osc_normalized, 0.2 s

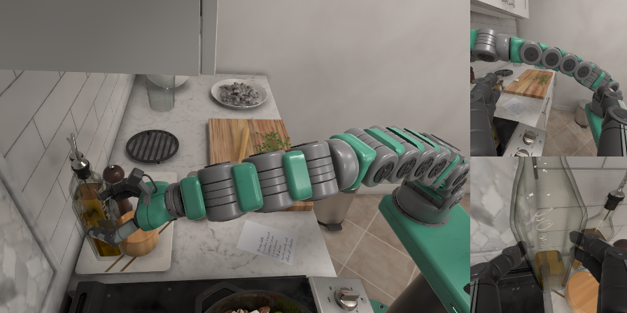R 1000 -51 234, 88 -24 -42, -23 -97 8, 52, tips 0 -35 145, 12 34 146, -12 35 146. L 416 216 346, 9 -99 -7, -100 -9 1, 126, tips 0 75 145, 12 -74 147, -12 -74 147. Camera 867 347 707, -19 -74 -65, -98 19 8

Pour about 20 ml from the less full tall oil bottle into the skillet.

[-0.217, 0.066, 0.052, -0.156, 0.041, 0.070, 0.41, 0.000, 0.000, 0.000, 0.000, 0.000, 0.000, 0.000, 0.000, 0.000, -0.001, 0.001, 0.000, 0.000, 0.000, 0.000, -1.00, 0.000, 0.000, 0.000, 0.000, 0.000, 0.000, 0.000, 0.000, 0.000]
